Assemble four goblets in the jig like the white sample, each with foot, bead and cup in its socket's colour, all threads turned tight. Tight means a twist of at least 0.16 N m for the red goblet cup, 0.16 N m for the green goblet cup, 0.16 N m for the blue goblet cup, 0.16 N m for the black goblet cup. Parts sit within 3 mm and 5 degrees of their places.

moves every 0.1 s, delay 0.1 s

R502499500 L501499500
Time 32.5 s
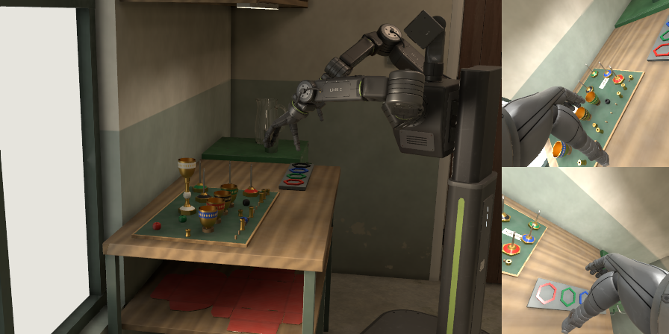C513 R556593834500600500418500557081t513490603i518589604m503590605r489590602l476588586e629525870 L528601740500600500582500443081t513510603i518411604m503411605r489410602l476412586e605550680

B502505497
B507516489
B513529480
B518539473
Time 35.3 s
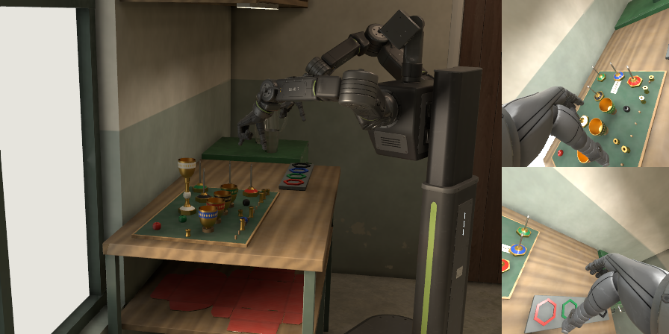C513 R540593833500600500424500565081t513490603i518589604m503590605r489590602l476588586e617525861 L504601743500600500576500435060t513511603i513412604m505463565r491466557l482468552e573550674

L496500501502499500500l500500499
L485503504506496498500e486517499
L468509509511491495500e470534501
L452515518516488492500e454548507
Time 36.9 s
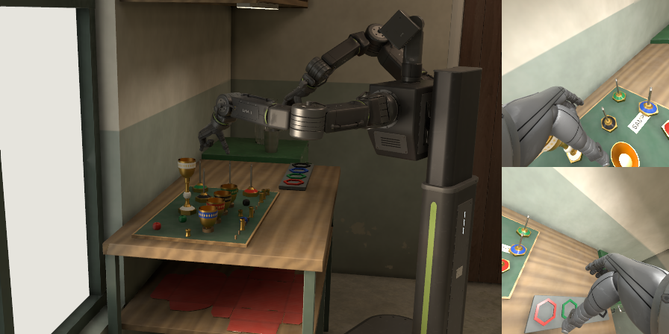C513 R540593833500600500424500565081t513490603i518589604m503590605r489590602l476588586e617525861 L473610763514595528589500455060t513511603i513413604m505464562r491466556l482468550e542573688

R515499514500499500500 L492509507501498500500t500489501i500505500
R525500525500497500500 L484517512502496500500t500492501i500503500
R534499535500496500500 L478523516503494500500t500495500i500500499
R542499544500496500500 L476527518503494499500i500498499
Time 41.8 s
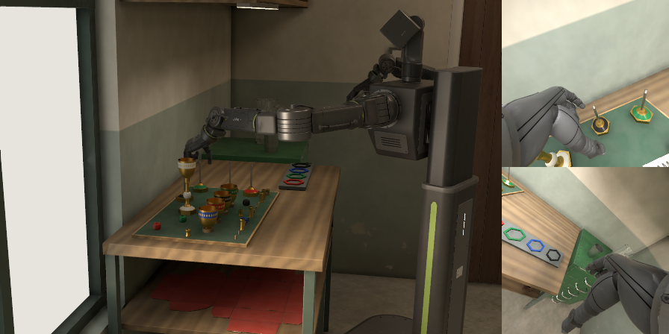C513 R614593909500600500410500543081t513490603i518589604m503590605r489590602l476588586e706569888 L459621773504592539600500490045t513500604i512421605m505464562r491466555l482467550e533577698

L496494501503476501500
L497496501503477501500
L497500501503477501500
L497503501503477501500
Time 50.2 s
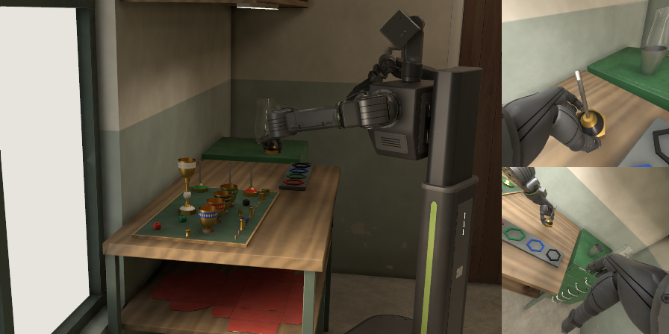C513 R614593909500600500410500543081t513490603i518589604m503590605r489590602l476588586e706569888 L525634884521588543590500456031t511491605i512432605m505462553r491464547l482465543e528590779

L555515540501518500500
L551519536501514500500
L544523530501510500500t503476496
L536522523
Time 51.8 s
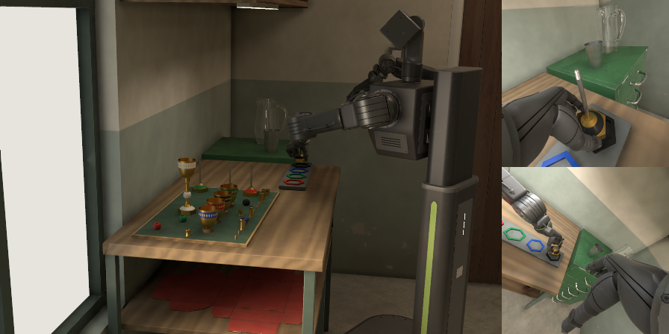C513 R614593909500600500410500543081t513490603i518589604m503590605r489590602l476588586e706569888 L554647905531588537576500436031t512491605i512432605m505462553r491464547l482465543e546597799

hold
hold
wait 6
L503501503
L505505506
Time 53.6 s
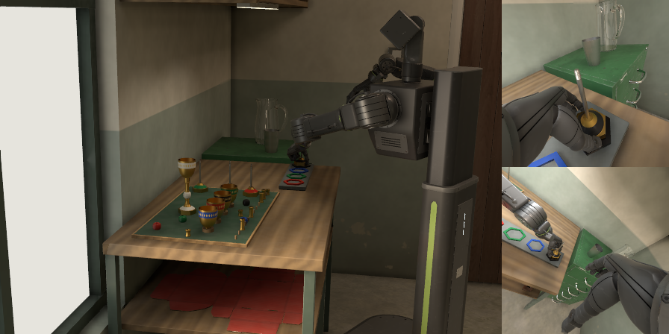C513 R614593909500600500410500543081t513490603i518589604m503590605r489590602l476588586e706569888 L555651907531588537577500436031t512491605i512432605m505462553r491464547l482465543e550599801

hold
hold
hold
L500499499
L500497498e499495502
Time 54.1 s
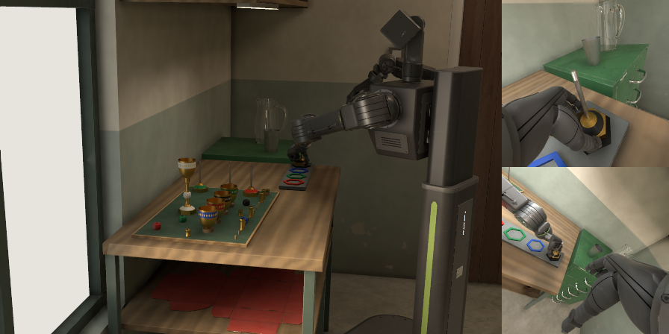C513 R614593909500600500410500543081t513490603i518589604m503590605r489590602l476588586e706569888 L555651907531587537577500436031t512491605i512433605m505462553r491464547l482465543e550599802

hold
hold
L500499498
L500500498t503477496
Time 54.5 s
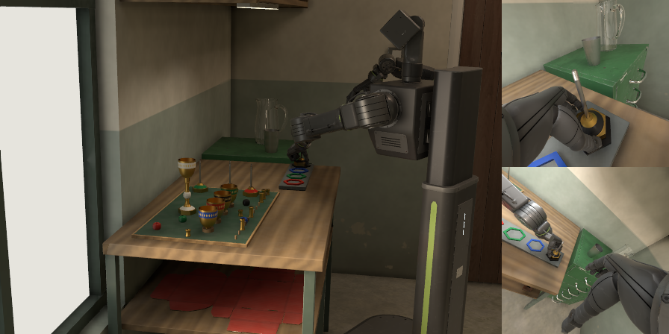C513 R614593909500600500410500543081t513490603i518589604m503590605r489590602l476588586e706569888 L555651907531588537577500436031t512491605i512433605m505462553r491464547l482465543e550598802

L500501499
L500502499
hold
hold
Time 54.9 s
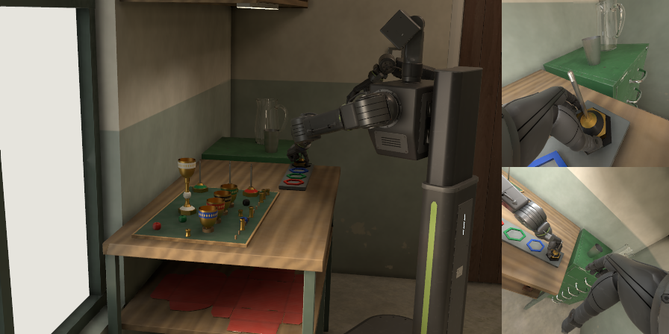C513 R614593909500600500410500543081t513490603i518589604m503590605r489590602l476588586e706569888 L555652907531588537577500436032t513492605i512433605m505462553r491464547l482465543e550598802

hold
L500499499
L499497500500501500500
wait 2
L499499499
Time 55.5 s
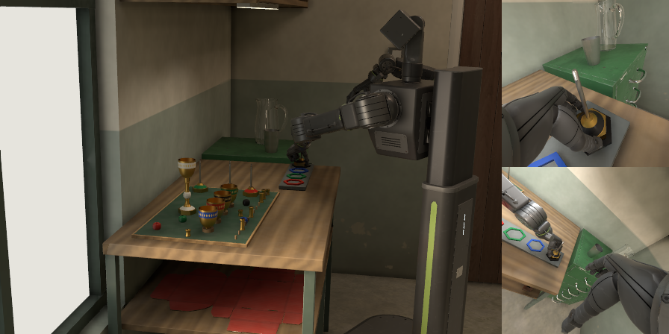C513 R614593909500600500410500543081t513490603i518589604m503590605r489590602l476588586e706569888 L555651907531588537576500435032t513492605i512433605m505462553r491464547l482465543e550598802

hold
L499501499
L499501499
hold
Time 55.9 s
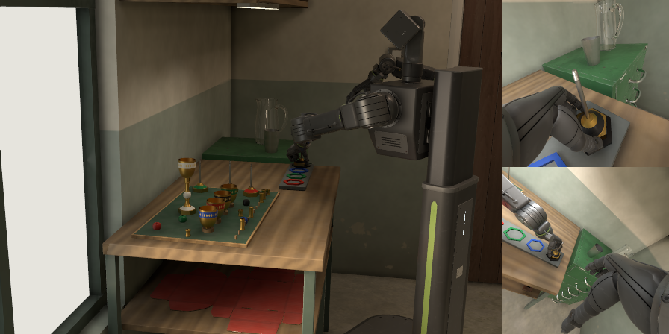C513 R614593909500600500410500543081t513490603i518589604m503590605r489590602l476588586e706569888 L555652907531588537576500435032t513492605i512434605m505462553r491464547l482465543e550598802

hold
L499499499
L499498500
hold
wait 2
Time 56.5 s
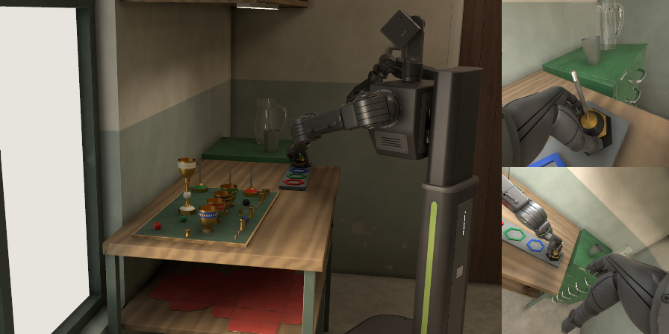C513 R614593909500600500410500543081t513490603i518589604m503590605r489590602l476588586e706569888 L555652908532588537576500435032t513493605i512434605m505462553r491464547l482465543e550598802

L499499499
L499500499
L499501499t501475496i503520496
hold
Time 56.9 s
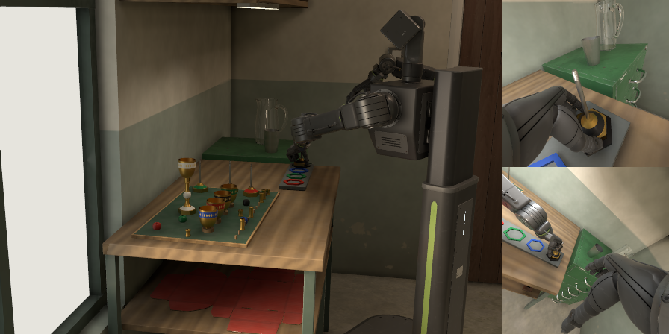C513 R614593909500600500410500543081t513490603i518589604m503590605r489590602l476588586e706569888 L555652908532587537576500435032t513493605i512434605m505462553r491464547l482465543e551598802

hold
L501500498
hold
L502499498
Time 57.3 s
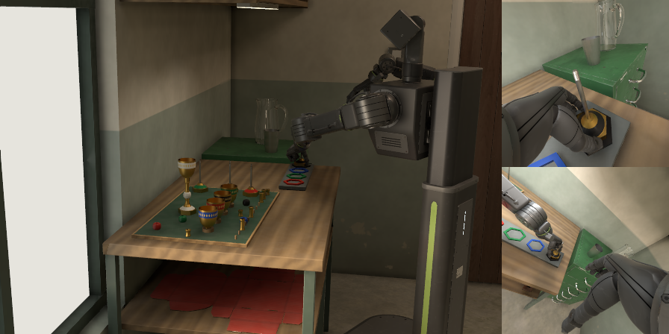C513 R614593909500600500410500543081t513490603i518589604m503590605r489590602l476588586e706569888 L555652908531587537576500435032t513493605i513434605m505462553r491464547l482465543e551599802

L501500498t501481498i502516498
Lt500494500i500506500
Lt500501500i500500499
Lt500502500i500499500
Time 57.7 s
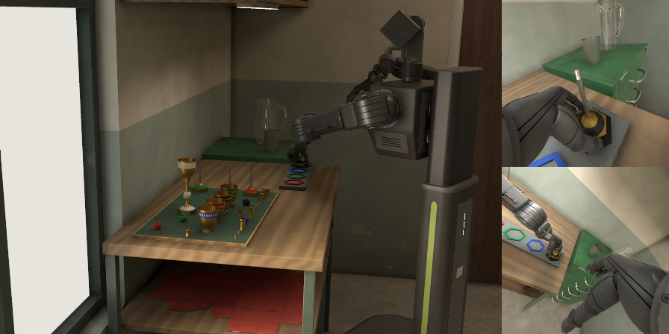C513 R614593909500600500410500543081t513490603i518589604m503590605r489590602l476588586e706569888 L555652907531588537576500435033t513493605i513433606m505462553r491464547l482465543e550599802

Lt500502500i500499500
Lt500503500i500499500
Lt500505500i500493500m500500501r500501501l500500501
Lt500504500i500491500m500501504r501502503l501502502
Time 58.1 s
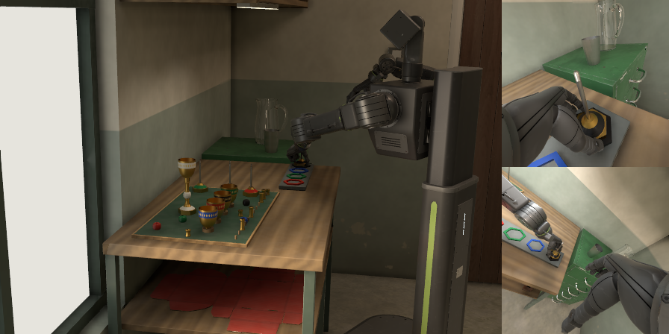C513 R614593909500600500410500543081t513490603i518589604m503590605r489590602l476588586e706569888 L555652907531588537576500435037t513496605i513431605m505462553r491464547l482465543e550599802

Lt500501500m500500505r500501505l501502504
Li500498500m500500505l500501503
Li500501500m500500505r500500502l500500502
Lt500499500r500500502l500500501
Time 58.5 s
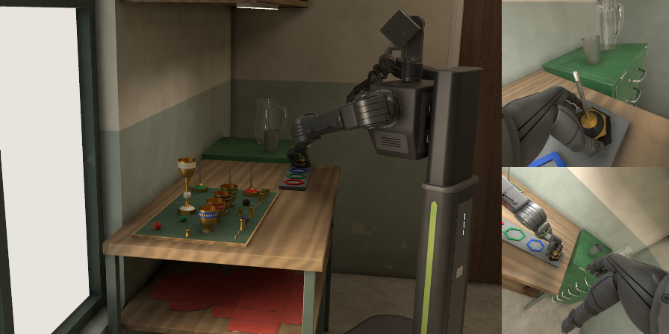C513 R614593909500600500410500543081t513490603i518589604m503590605r489590602l476588586e706569888 L555652907531588537576500435043t513498605i513423605m505463559r491466552l482467547e550599802

Ll500500501
Lm500500501r500500502l500500501
Lr500500502l500500501
Ll501500501
Ll501500501
Lr500500501l500500501
Ll500500501
L499494497l500500501
L497486494
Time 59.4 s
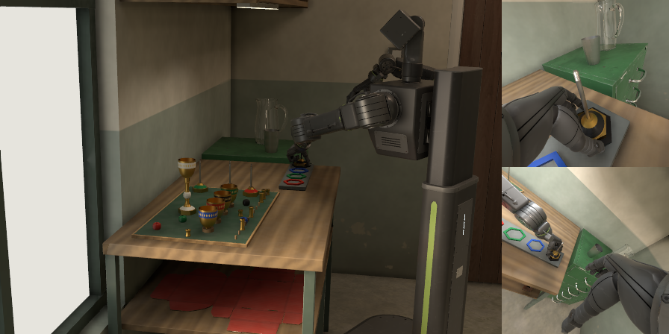C513 R614593909500600500410500543081t513490603i518589604m503590605r489590602l476588586e706569888 L555652907531588537576500435041t513497605i513424605m505463562r492466555l482467549e550599802

L493475487
L488465479
L483462466500499500500t500495500i500505500e463482471
L479465453499498500500t500490500i500511500e457481458
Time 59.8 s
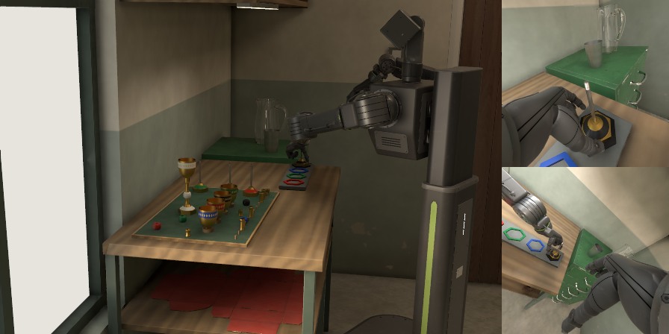C513 R614593909500600500410500543081t513490603i518589604m503590605r489590602l476588586e706569888 L554648906531588537576500435041t513497605i513424605m505463562r492466556l482467550e545596799

L476472441499496500500t500489500i500512500
L474480434499495500500t500490500i500511500
L473485431499494500500t500491500i500505500
L472488431498493501500t500493500i500506500e470492441
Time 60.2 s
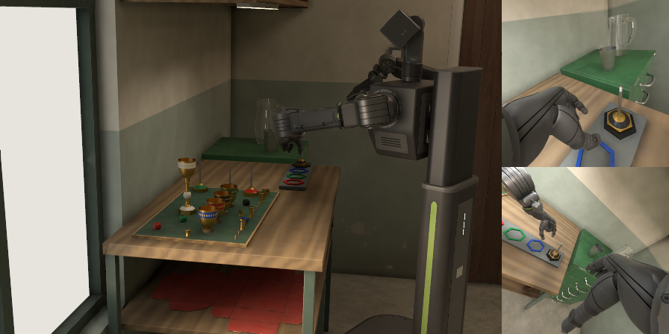C513 R614593909500600500410500543081t513490603i518589604m503590605r489590602l476588586e706569888 L546637889529588538579500438024t513486605i513437606m505463562r492466556l482467550e532592784

L472489431498493501500t500498499i500507499e474490439
L472489431498493500500t499500500i500502500e479490439
L472489430498493500500t500497499i500503499e483490436
L472489430498492500500t501489498i501509498m500500498r500500498l500500499e488490436
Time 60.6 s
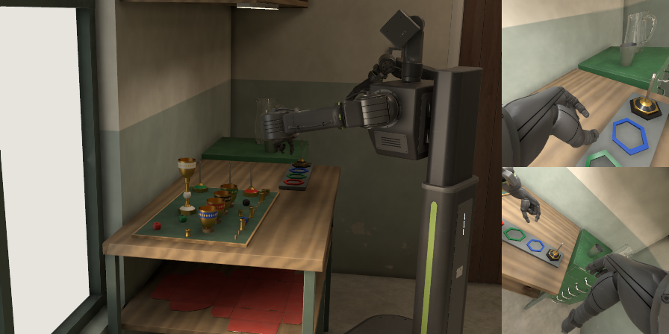C513 R614593909500600500410500543081t513490603i518589604m503590605r489590602l476588586e706569888 L537633868525589539583501445015t513481604i513443605m505463562r492466556l482467550e522589765

L472489430498492500500t500499500i500501500m500500501r500501500l501500500e492488434
L472489430498492500500t500496499i500504499m500501500r500500499e497488434
L472489430498493500500t499505501i499494501m500500501r500500501l500500501e502488433
L472489430498493501500e507487434
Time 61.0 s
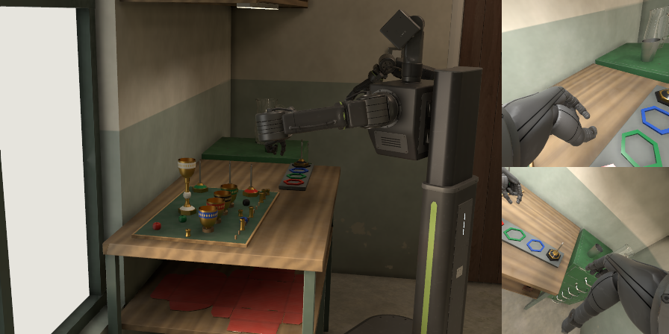C513 R614593909500600500410500543081t513490603i518589604m503590605r489590602l476588586e706569888 L527630846521589540588500452008t513476604i513447604m505463562r492466555l482467550e519586744

L473490431498493501500e511485432
L473490431498493501500
L473490431498492500500
L472489431498492500500
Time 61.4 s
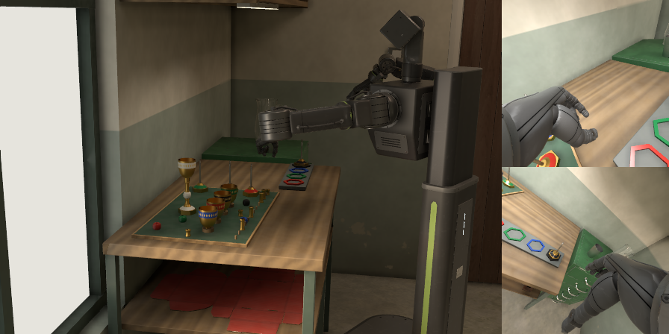C513 R614593909500600500410500543081t513490603i518589604m503590605r489590602l476588586e706570888 L519627827518590540591501458014t512479604i513443605m505463562r492466556l482467550e522582722

L472490430498492500500
L472491430498493500500
L472494430498493500500
L472498431498492500500
